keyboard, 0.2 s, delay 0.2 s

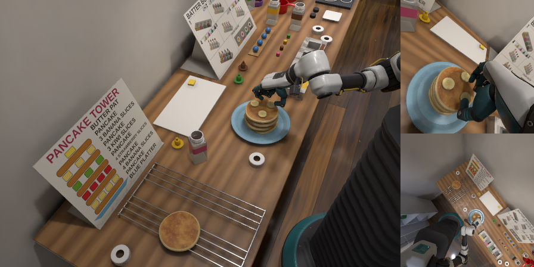R 202 795 775, -2 100 1, -87 -3 49, 23, tips 16 21 106, 16 73 108, 6 43 75, -10 40 66, -21 39 59. Base. Camera 1760, -3 77 63, 100 4 0

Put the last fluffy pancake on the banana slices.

> a27 r3 s32 i1 q7 j3 x1
